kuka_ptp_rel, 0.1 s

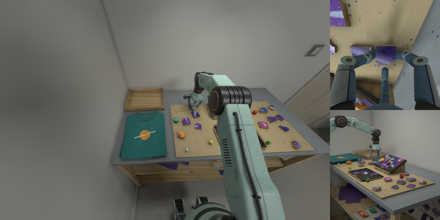R joints 5 53 54 1 64 14, 648 -56 56, 1 0 -100, 94 -33 1, 47, tips 0 -32 146, 28 18 146, -25 15 145. Torso joints 270. Base. Camera 53 206 678, 67 -4 -74, -6 -100 0

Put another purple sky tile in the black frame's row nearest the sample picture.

PTP_REL {A1 0.72, A2 -3.59, A3 7.14, A4 0.14, A5 -3.18, A6 6.70}
GRIP(32.1)
